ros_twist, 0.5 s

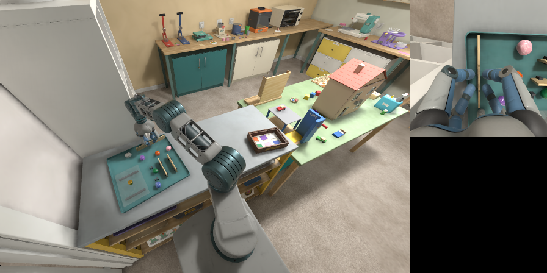R 700 178 849, 0 0 -100, -82 57 0, 30, tips 0 -25 158, 24 0 158, 0 24 158, -24 0 158. Base. Head -25 49. Camera 11 130 1564, 60 -28 -75, -43 -91 0

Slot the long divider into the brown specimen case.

twist: {linear: {x: -0.001, y: 0.000, z: -0.026}, angular: {x: 0.01, y: 0.00, z: 0.00}}
gripper: {position: 0.009}
thumb: {thumb_x: 0.000, thumb_y: 0.018, thumb_z: 0.000}
index: {index_x: -0.020, index_y: 0.000, index_z: 0.000}
middle: {middle_x: 0.000, middle_y: -0.020, middle_z: 0.000}
ring: {ring_x: 0.020, ring_y: 0.000, ring_z: 0.000}
cmd_vel: {linear: {x: 0.000, y: 0.000}, angular: {z: 0.000}}
head: {pan: 0.00, tilt: 0.00}
